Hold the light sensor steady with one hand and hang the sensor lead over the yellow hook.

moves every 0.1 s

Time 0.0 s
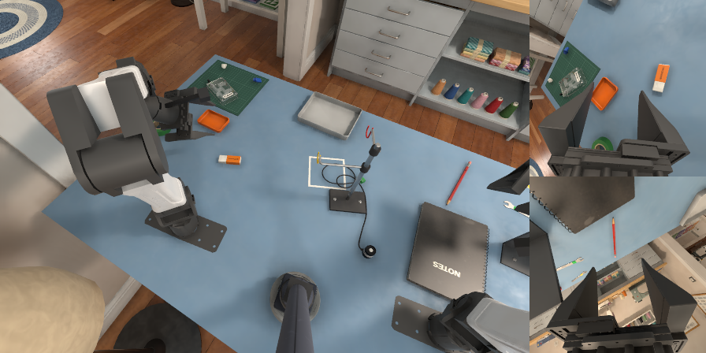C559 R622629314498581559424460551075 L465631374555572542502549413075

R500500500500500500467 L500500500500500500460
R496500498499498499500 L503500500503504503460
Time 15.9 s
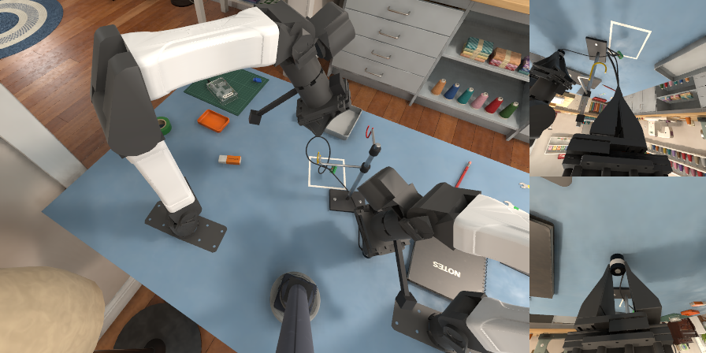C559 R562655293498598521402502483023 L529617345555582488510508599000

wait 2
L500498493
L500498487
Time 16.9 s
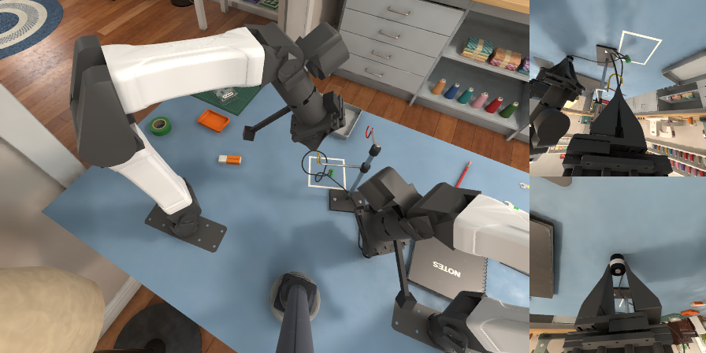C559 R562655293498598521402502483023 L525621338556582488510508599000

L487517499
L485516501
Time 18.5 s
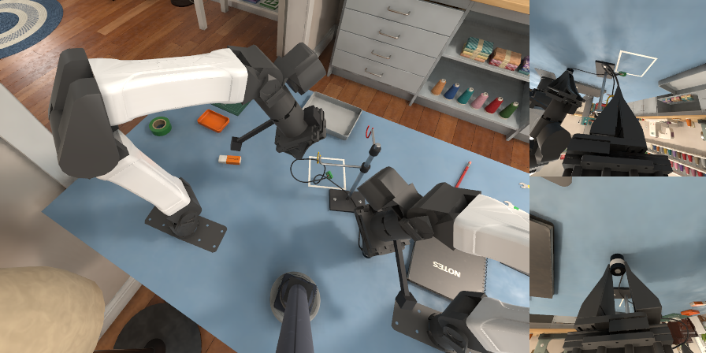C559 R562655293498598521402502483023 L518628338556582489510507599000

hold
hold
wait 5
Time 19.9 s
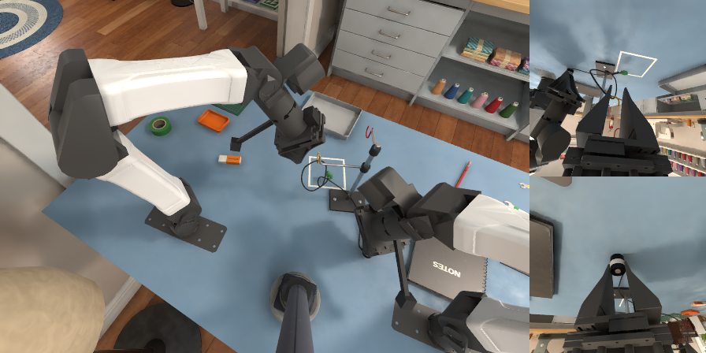C559 R562655293498598521402502483023 L518629338556582488510507599020

L499498501
L498489501
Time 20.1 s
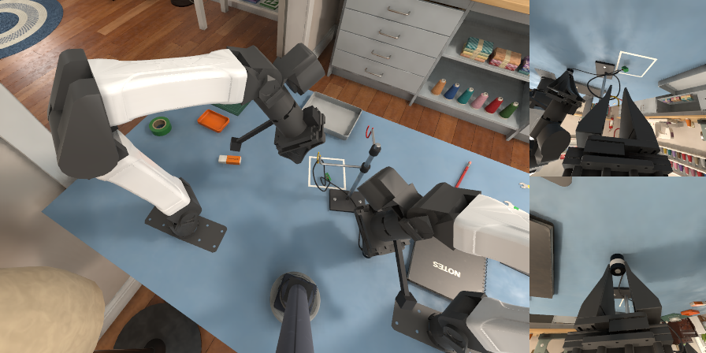C559 R562655293498598521402502483023 L518629338556582489509507599020

L495480502501501498500
L491471502
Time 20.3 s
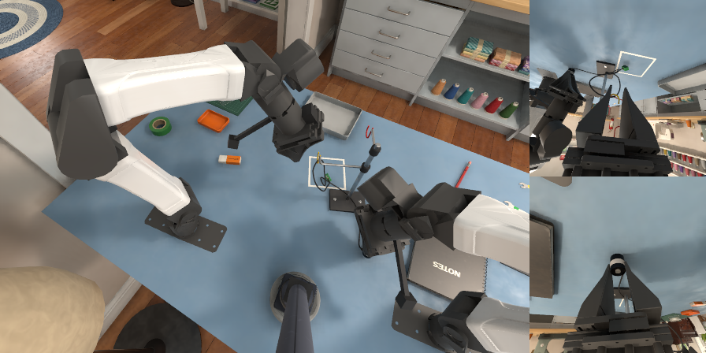C559 R562655293498598521402502483023 L517626338556582488510508599020

L486468502
L480468502
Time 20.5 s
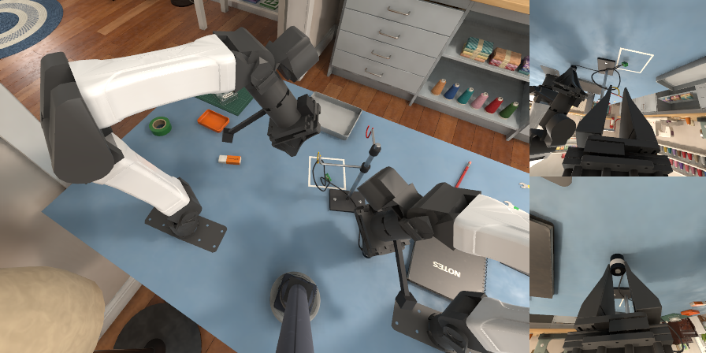C559 R562655293498598521402502483023 L514621338557582488510507599020

L476471503
L476476503
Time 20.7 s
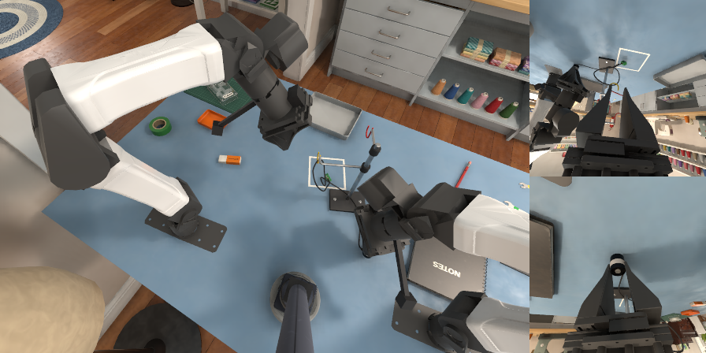C559 R562655293498598521402502483023 L509616339557582489510507599020

L480481502
L487486501
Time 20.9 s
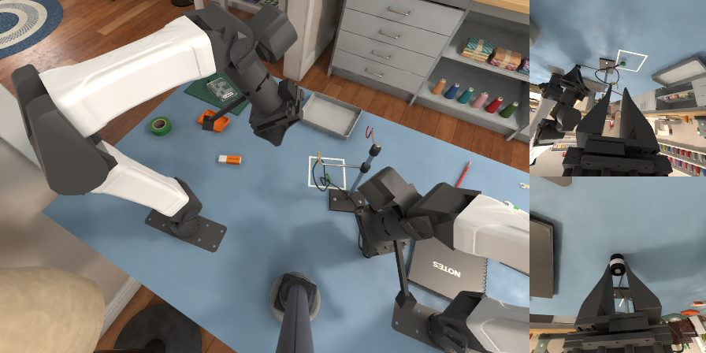C559 R562655293498598521402502483023 L506614339557582488510507599020

hold
hold
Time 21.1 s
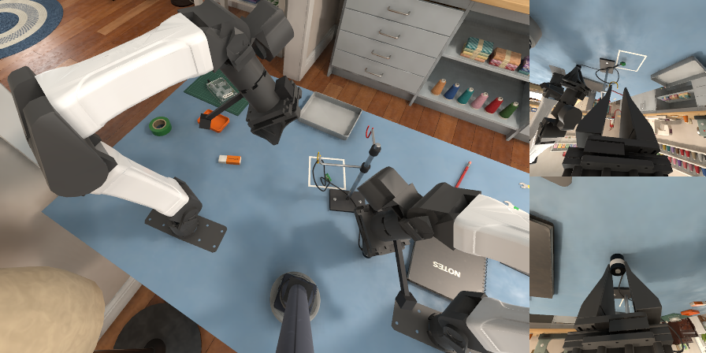C559 R562655293498598521402502483023 L505613339557582488510507599020

hold
R500503499500500500519
hold
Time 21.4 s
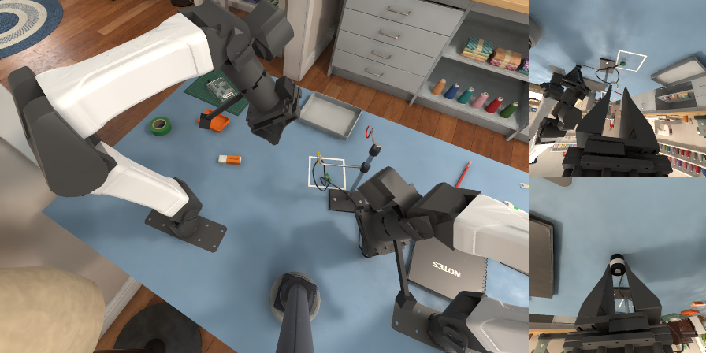C559 R562655293498598521402502483025 L505613339557582488510507599020

hold
hold
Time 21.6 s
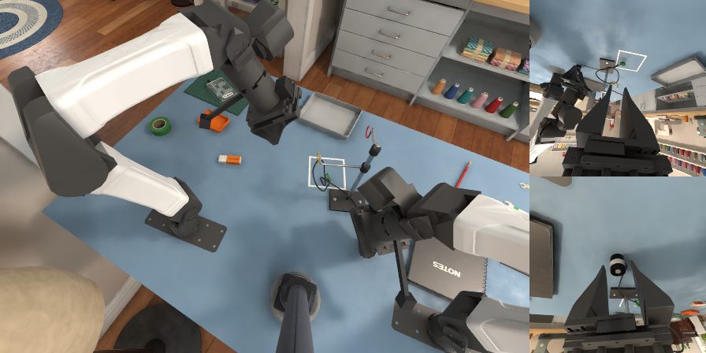C559 R562655293498598521402502483042 L505613339557582488510507599020

R500500499
R499491499
R499480497501501501500
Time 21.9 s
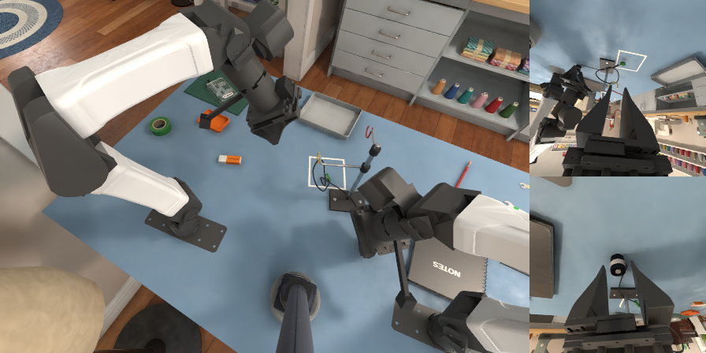C559 R562655292498598520402502483042 L505613339557582488510507599020

R499470495
R500464492503500501500
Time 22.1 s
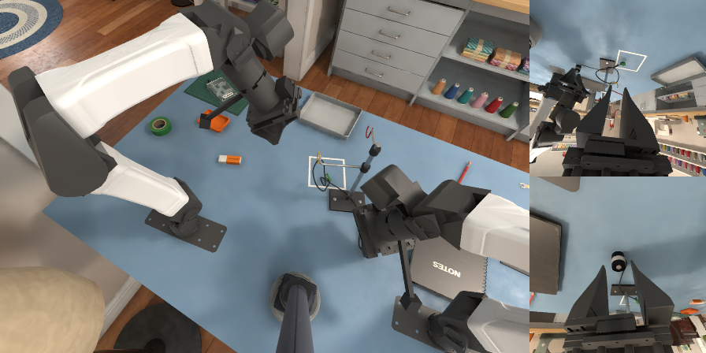C559 R562651291498598520401502483042 L505613339557582488510507599020

R502463487
R504464483
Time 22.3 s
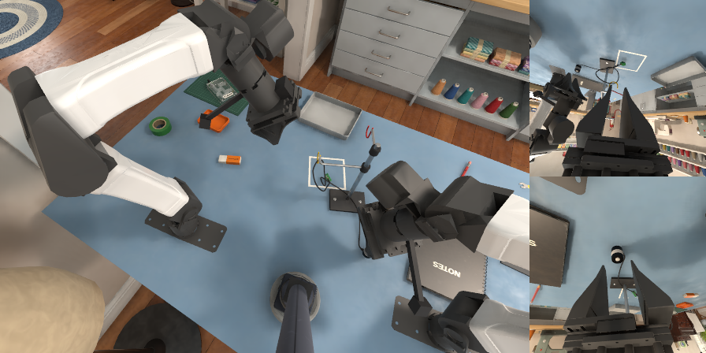C559 R562644289498598522402501482042 L505613339557582488510507599020

R504469482
R504474484
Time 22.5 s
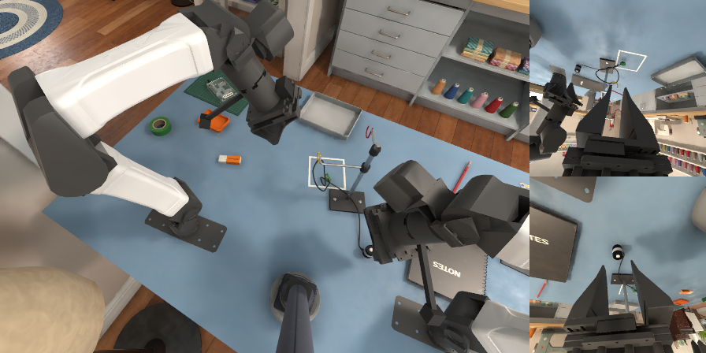C559 R563639285498598521402501482042 L505613339557582488510507599020

R502484490
hold
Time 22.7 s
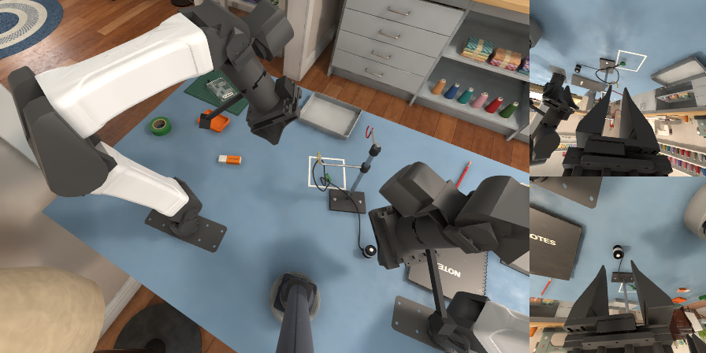C559 R564636283498598521402501482042 L505613339557582488510507599020

hold
R500496501
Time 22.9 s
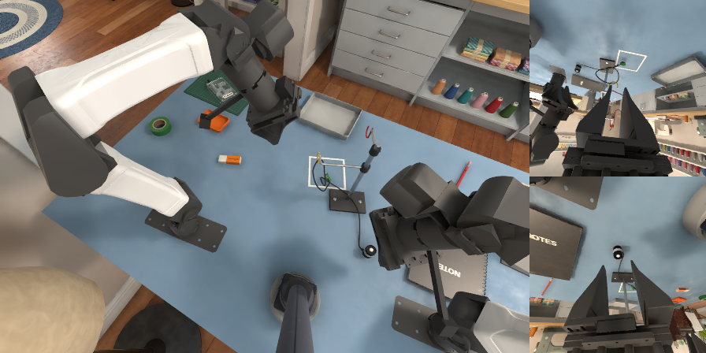C559 R564635283498598521402501482042 L505613339557582488510507599020

hold
hold
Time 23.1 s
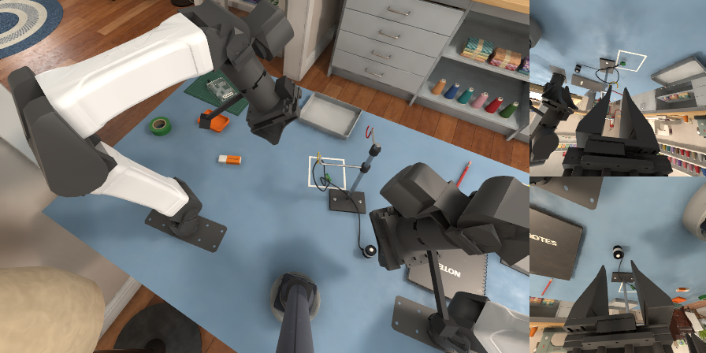C559 R564635283498598521402501482042 L505613339557582488510507599020

hold
hold
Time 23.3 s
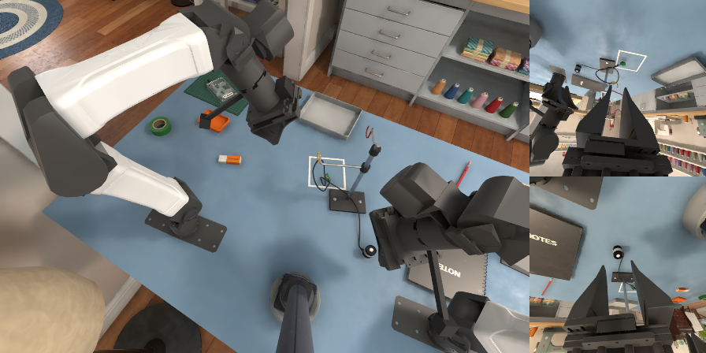C559 R564635283498598521402501482042 L505613339557582488510507599020

hold
hold
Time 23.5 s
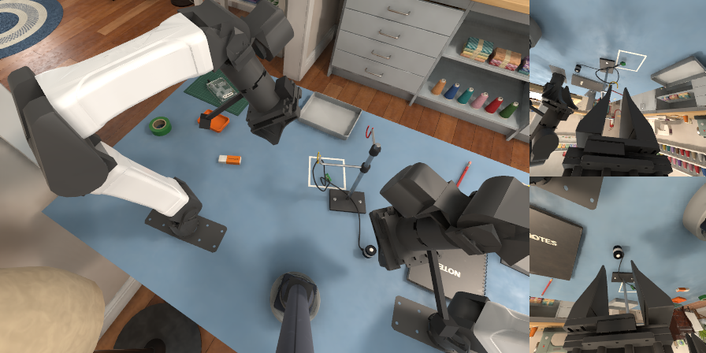C559 R564635283498598521402501482042 L505613339557582488510507599020

done
